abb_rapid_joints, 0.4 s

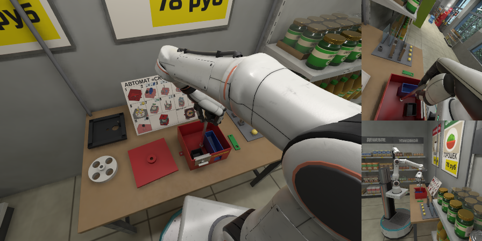R joints -38 0 110 -66 109 91, 447 144 234, 1 0 -100, 14 -99 0, 1, tips 21 49 177, 23 81 178, 9 62 105, -14 57 94, -30 55 84. Torso joints 428. Base. Camera 16 172 722, 63 12 -77, 19 -98 0
MoveAbsJ [-38.2,0.5,110.3,-66.4,109.1,91.4], vmax, fine, tool0;
g_MoveTo 0.8;
Set_thumb [20.8,49.4,176.9];
Set_index [22.5,81.3,178.4];
Set_middle [9.1,61.8,104.9];
Set_ring [-14.3,56.9,93.5];
Set_little [-30.3,55.3,84.3];
Set_torso [428.1];
Set_base [0.0,0.0,0.0];

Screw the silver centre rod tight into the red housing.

MoveAbsJ [-28.9,14.6,93.3,-62.5,137.1,110.7], vmax, fine, tool0;
g_MoveTo 0.5;
Set_thumb [21.8,60.1,174.1];
Set_index [24.5,70.3,175.4];
Set_middle [9.2,61.1,96.2];
Set_ring [-14.2,56.8,86.4];
Set_little [-29.0,56.6,77.2];
Set_base [-0.1,0.1,0.0];
